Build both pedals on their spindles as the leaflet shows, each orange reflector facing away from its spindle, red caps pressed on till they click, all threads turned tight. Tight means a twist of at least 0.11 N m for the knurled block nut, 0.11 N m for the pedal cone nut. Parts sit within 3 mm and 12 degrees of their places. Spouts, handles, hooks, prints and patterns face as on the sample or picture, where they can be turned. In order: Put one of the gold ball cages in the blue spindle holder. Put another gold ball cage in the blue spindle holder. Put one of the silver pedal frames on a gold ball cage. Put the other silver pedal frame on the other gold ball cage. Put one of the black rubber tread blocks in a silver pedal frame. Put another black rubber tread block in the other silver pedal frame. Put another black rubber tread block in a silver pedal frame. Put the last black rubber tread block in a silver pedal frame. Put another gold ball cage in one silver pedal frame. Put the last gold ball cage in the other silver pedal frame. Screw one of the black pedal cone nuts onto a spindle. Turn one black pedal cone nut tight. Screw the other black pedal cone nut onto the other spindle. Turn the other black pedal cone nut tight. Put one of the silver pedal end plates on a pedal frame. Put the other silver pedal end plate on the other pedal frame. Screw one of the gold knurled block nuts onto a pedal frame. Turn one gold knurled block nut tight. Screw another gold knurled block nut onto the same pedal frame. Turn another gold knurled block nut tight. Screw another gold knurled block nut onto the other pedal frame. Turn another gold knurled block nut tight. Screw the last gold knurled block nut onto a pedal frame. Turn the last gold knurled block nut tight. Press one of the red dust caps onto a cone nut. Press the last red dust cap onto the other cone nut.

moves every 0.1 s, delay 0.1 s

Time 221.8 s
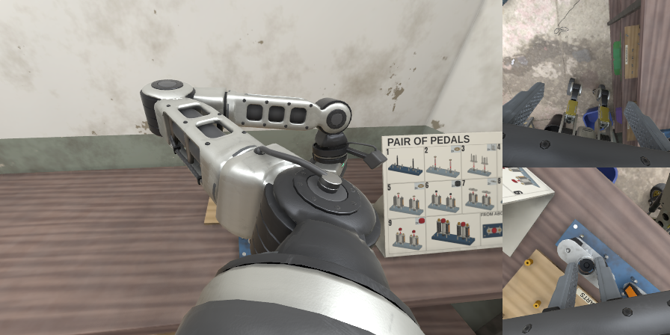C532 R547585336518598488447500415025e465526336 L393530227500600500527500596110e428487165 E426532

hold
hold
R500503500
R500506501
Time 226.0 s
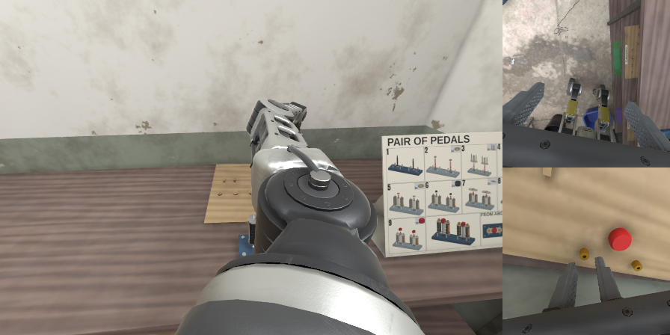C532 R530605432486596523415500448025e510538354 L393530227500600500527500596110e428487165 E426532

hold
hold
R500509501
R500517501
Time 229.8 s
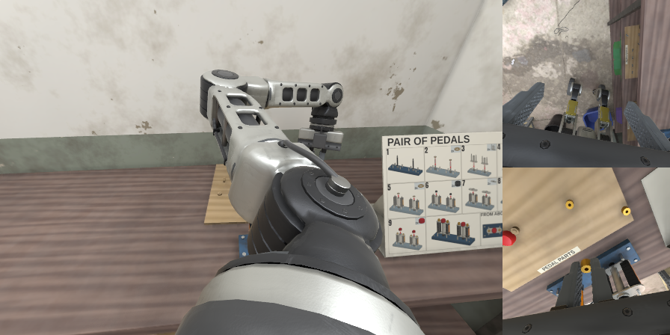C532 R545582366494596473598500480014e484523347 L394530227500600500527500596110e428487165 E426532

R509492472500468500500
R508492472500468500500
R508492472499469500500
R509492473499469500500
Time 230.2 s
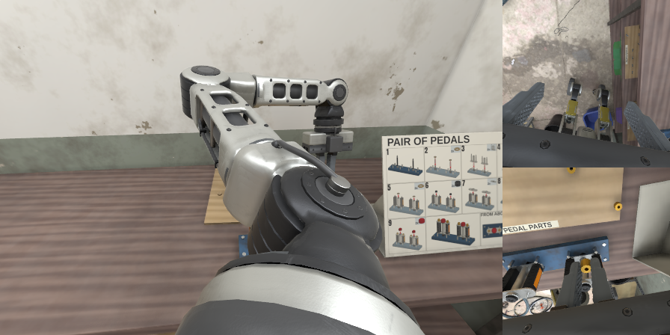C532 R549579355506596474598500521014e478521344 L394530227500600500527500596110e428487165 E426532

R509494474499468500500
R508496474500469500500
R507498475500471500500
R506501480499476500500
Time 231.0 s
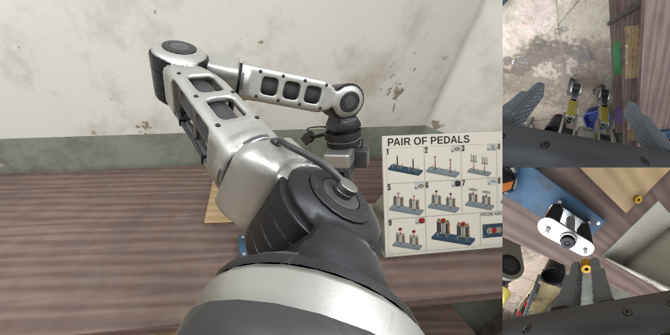C532 R555578337523596484558500582014e472512337 L393530227500600500527500596110e428487165 E426532

hold
R500508500
R501515500
R501514499
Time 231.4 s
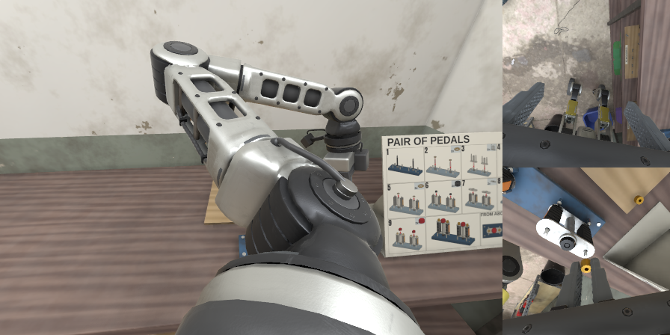C532 R555581337523596484558500582014e472513338 L394530227500600500527500596110e428487165 E426532

R500510500
R500508500
R500507500
R500504500
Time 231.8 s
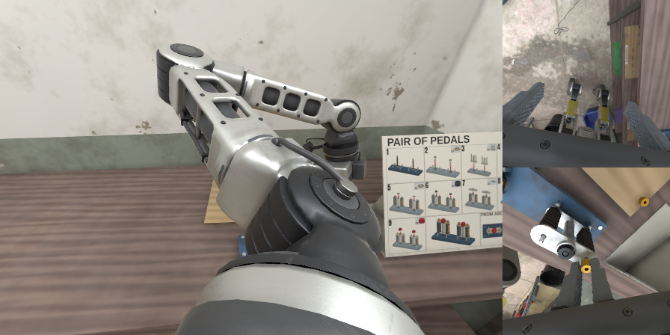C532 R555585337523596484558500582014e473513338 L394530227500600500527500596110e428487165 E426532

hold
hold
R500500500
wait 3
R500500500500500500510
R500500500500500500506
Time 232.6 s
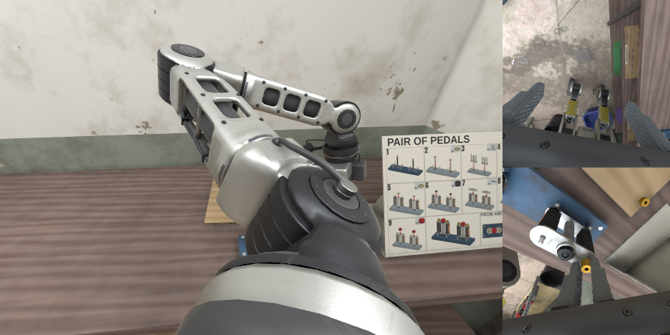C532 R555585336523596484558500582014e473513338 L393530227500600500527500596110e428487165 E426532

hold
hold
R500500500501500501500
R500501500504500505500
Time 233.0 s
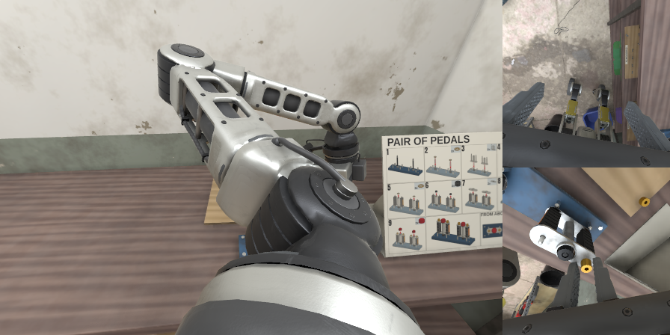C532 R555585337522596484558500582020e473513338 L393530227500600500527500596110e428487165 E426532

R500501500506500509500
R500500500507500510500
R499499501507500510500
R499499501507500510500
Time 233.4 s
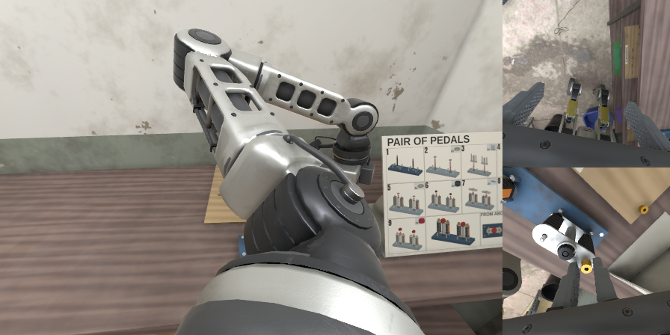C532 R555585337510599493558500582020e480509340 L393530227500600500527500596110e428487165 E426532

R500499500506494508500
R500499500503481505500
R500499500500476501500
R500500500499486500500
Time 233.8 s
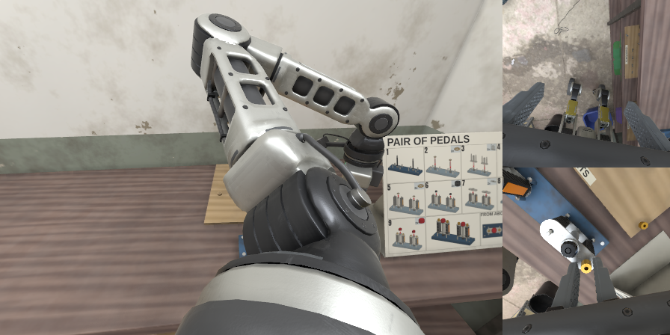C532 R554585337500600500542500591020e487504342 L393530227500600500527500596110e428487165 E426532

R500500500500496500500
hold
R500500500500500500488
hold
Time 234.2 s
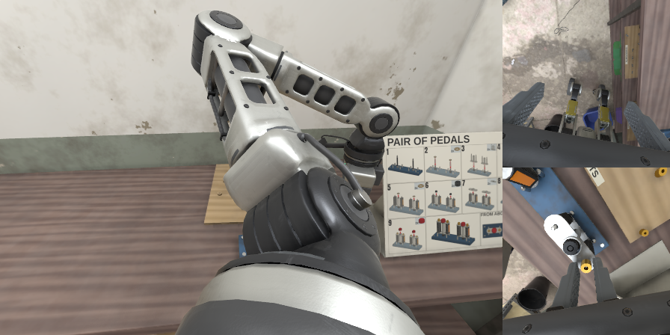C532 R555585337500600500535500594017e488503341 L393530227500600500527500596110e428487165 E426532

hold
hold
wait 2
R500500500500523500500
R500500500500546500500
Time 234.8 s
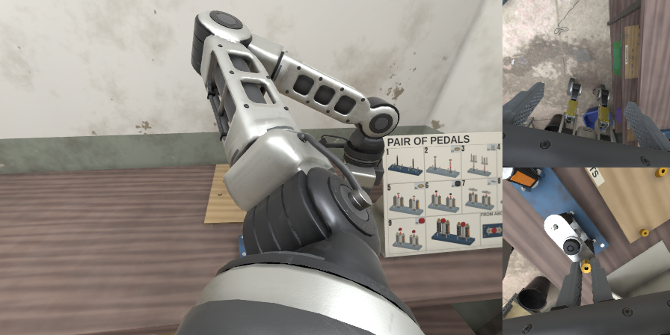C532 R555585337500600500539500592014e488503341 L394530227500600500527500596110e428487165 E426532

R500500500500553500500
R500500500500554500500
R500500500500554500500
R500500500500554500500e496513504
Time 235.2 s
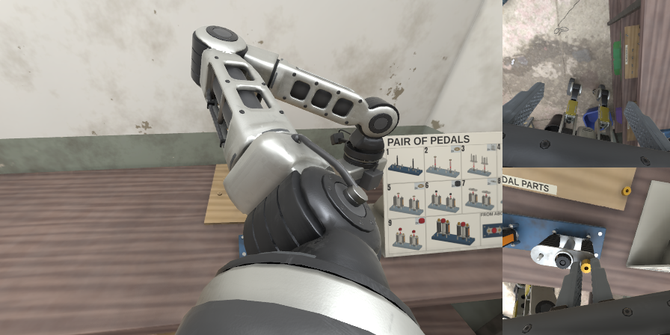C532 R555585337500600500597500525014e486509343 L394530227500600500527500596110e428487165 E426532

R500500500500554500500
R500500500500554500500
R500500500500554500500
R499500500500554500500
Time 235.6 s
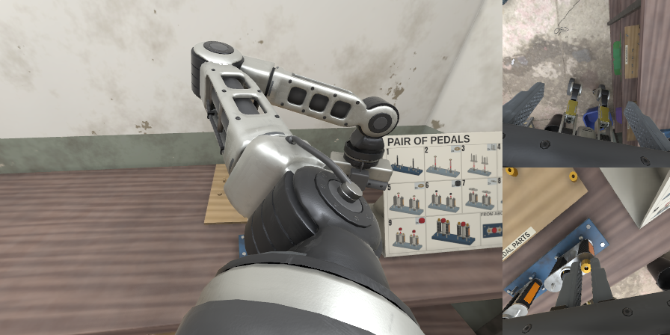C532 R555584337500600500584500446014e485513345 L394529227500600500527500596110e428487165 E426532

R499500500500554500500
R499500500500554501500
R499500500500554501500
R499500500500554500500
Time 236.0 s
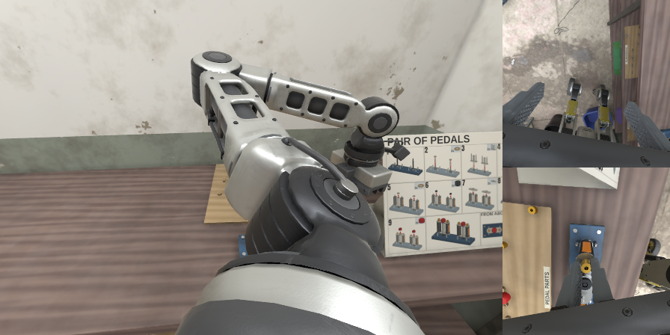C532 R555584337500600500528500404014e484516345 L394529227500600500527500596110e428487165 E426532

R499500500500554500500
R499500500500554500500
R499501500500554500500
R500501500500554500500
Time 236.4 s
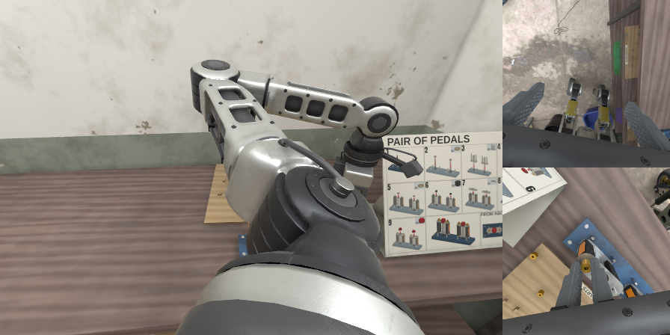C532 R555584337501600500440500420014e483520346 L393529227500600500527500596110e428487165 E426532

R500501500500554501500
R500500501500554501500
R499500501500554500500
R500500500500554500500
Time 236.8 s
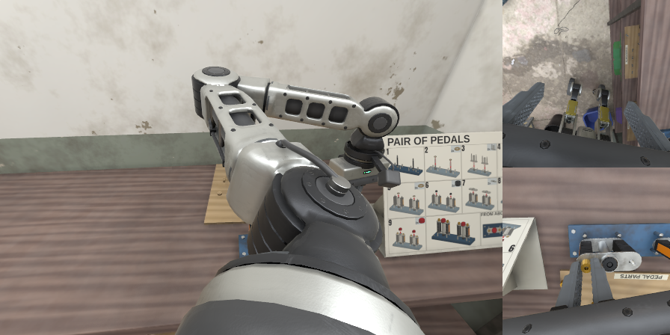C532 R555585337500600500402500480014e484522347 L394529227500600500527500596110e428487165 E426532

R500500500500554500500
R500500500500554500500
R500500500500554500500e499510502
R500500500500551500510
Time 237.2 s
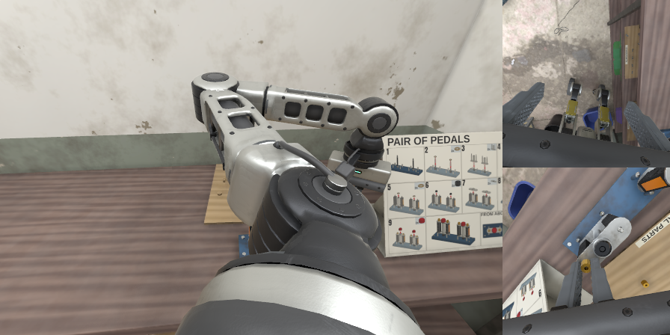C532 R554585337500600500425500566014e483526347 L393529227500600500527500596110e428487165 E426532

R500500500500531500506
R500499500500510500500
hold
R500500500500496500500
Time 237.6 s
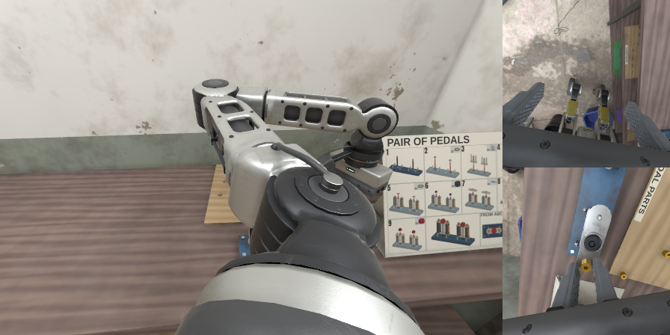C532 R554585337500600500446500584020e483527348 L393530227500600500527500596110e428487165 E426532

R500500500500477500500
R500500500500457500500
R500500500500448500500
R500500500500446500500
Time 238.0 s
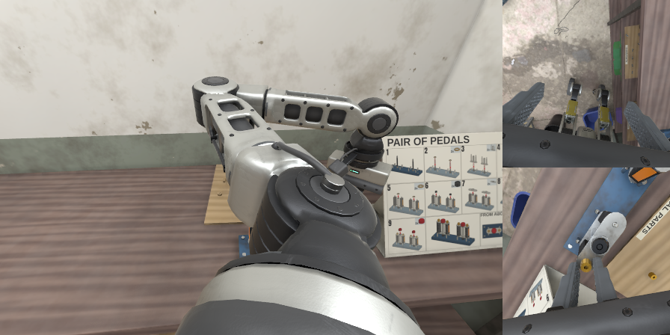C532 R555585337500600500415500553020e483526347 L393530227500600500527500596110e428487165 E426532

R500500500500446500500
R500500500500446500500
R500500500500446500500
R500500500500446500500
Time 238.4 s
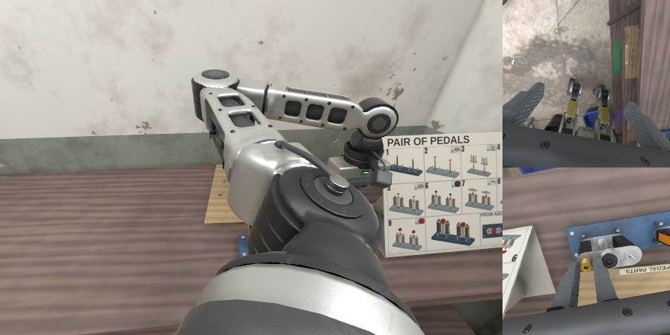C532 R555585337500600500403500474020e483523347 L393530227500600500527500596110e428487165 E426532

R500500500500446500500
R500500500500446500500
R500500500500446500500
R500500500500446500500
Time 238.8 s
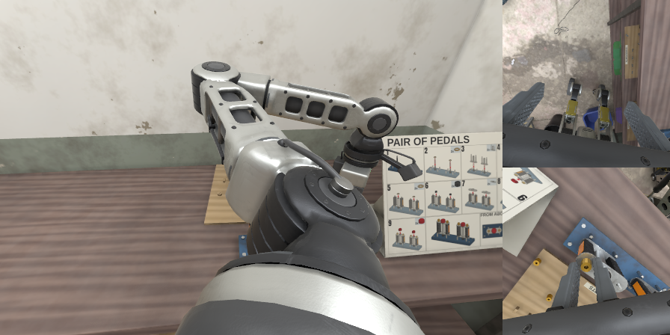C532 R555585337500600500454500411020e484520346 L393530227500600500527500596110e428487165 E426532

R500500500500446500500e500496499
R500500500500446500500
R500500500500446500500
R500500500500446500500
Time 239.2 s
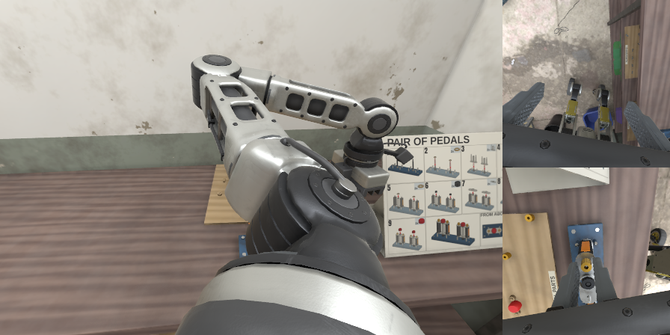C532 R555585337500600500543500410020e484516346 L393530227500600500527500596110e428487165 E426532

R500500500500446500500
R500500500500446500500
R500500500500446500500
R500500500500446500500
